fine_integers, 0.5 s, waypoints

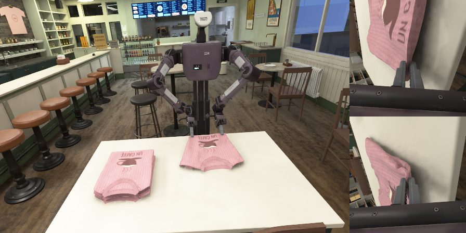R 419 -95 32, 79 5 -61, -61 -3 -79, 4. L 405 115 33, 79 5 -61, -61 -4 -79, 7. Base. Camera 1638 -106 752, -91 -8 -42, -5 100 -7
41929,-9477,3249,-17161,16218,-7897,436,40469,11516,3341,-17174,16203,-7927,717,0,0,0

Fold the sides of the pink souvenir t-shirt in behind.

41929,-9477,3249,-17241,16238,-7783,160,40469,11516,3341,-17268,16310,-7791,761,90,5,0
